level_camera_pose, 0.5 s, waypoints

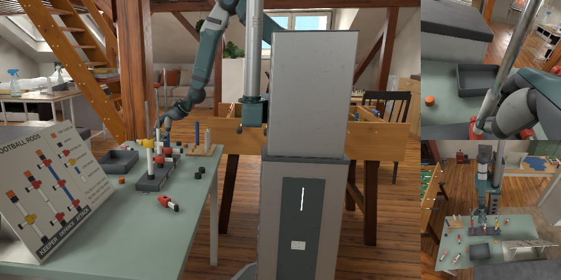R -206 353 1211, -28 91 -31, -76 0 66, 12, tips 16 32 125, 22 60 126, 4 58 125. Base. Camera 504, 0 28 96, 100 0 0
R448588553472591469424500566012t500500500i500500500m500500500 B500500500

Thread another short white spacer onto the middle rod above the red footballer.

R448591553472591469425499566010t500499500i500501500m500501500 B500500501
